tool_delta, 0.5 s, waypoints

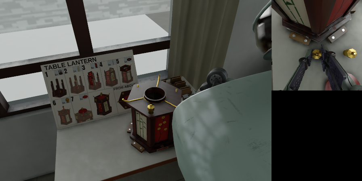R 195 627 557, -40 91 -7, -18 0 98, 22. Base. Camera 653, -3 62 79, 100 4 0

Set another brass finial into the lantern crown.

R515500365506500486495 B500500500
